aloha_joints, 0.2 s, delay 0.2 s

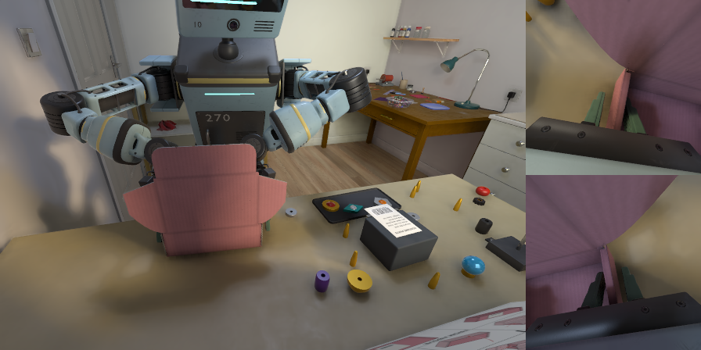R joints 118 39 -101 108 -131 67 -103, 594 -158 32, 54 4 -84, 6 -100 -1, 30. L joints 132 18 -119 104 -123 66 -77, 577 71 31, 54 4 -84, 8 -100 1, 30. Torso joints 331. Base. Camera 1083 19 476, -86 10 -49, 10 99 2
[2.299, 0.321, -2.069, 1.813, -2.148, 1.147, -1.335, 0.28, 2.052, 0.679, -1.765, 1.886, -2.278, 1.168, -1.795, 0.28, 0.331, 0.000, 0.000, 0.000]

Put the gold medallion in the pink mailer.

[2.332, 0.334, -2.050, 1.866, -2.125, 1.181, -1.323, 0.28, 2.081, 0.703, -1.750, 1.949, -2.257, 1.210, -1.781, 0.28, 0.331, 0.000, 0.000, 0.000]
